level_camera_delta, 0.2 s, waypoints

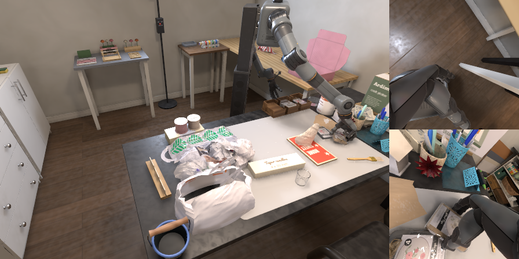R 846 790 1008, -22 97 6, 93 23 -30, 75, tips 17 3 125, 28 95 125, 6 95 125, -13 41 64. L 756 915 1774, 39 41 -82, -3 -89 -46, 96, tips 17 13 122, 29 -106 123, 6 -107 125, -18 -107 121. Base. Camera 1570, -1 59 81, 100 1 0

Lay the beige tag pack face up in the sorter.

R500500500500500500485t501513500i500492501m500491500r500500498 Lm500500500 B500500500
